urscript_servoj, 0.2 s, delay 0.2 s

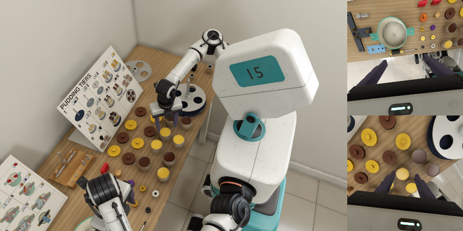R joints 104 32 -102 110 -81 83 -53, 405 -107 86, 0 -2 -100, -77 -64 1, 68. L joints 130 75 -98 110 112 -115 39, 346 380 261, 0 0 -100, 0 -100 0, 128. Torso joints 299. Base. Camera 110 541 1123, 22 -55 -80, -92 -38 1
servoj([1.8122, 0.5539, -1.7797, 1.9254, -1.4103, 1.4435, -0.9232]) # right
rq_move(120) # right
servoj([2.2717, 1.3100, -1.7020, 1.9253, 1.9507, -2.0133, 0.6893]) # left
rq_move(0) # left
set_torso([0.299])
set_base([0.000, 0.000, 0.0000])

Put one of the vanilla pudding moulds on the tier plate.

servoj([1.7830, 0.5333, -1.7833, 1.9033, -1.4296, 1.4142, -0.9198]) # right
servoj([2.2714, 1.3107, -1.7021, 1.9249, 1.9509, -2.0128, 0.6885]) # left
set_base([0.000, 0.000, 0.0005])
